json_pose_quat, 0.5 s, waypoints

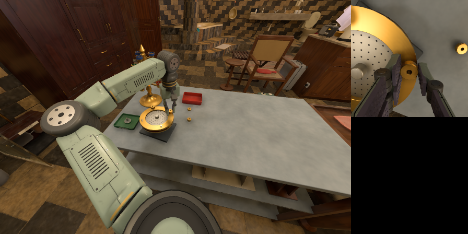R 713 -3 120, 0 0 -100, 24 -97 0, 23. Base. Head -3 44. Camera 238 -5 525, 72 -4 -69, -5 -100 0
{"arm": {"position": [0.713, -0.003, 0.120], "rotation": [0.000, 0.992, 0.123, 0.001], "gripper": 0.023}, "base": [0.000, 0.000, 0.000], "head": [-0.055, 0.766]}

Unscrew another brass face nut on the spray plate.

{"arm": {"rotation": [0.000, 0.960, 0.281, -0.002], "gripper": 0.000}, "head": [-0.056, 0.765]}
